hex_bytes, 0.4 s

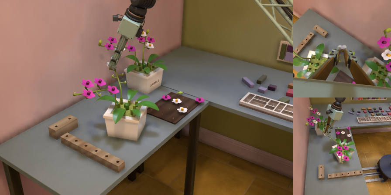R -150 647 1514, -41 91 9, 16 -2 99, 19. Camera 921, 0 49 87, 100 -1 0

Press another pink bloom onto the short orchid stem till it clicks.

7B48276C97FC7D27F0D7A
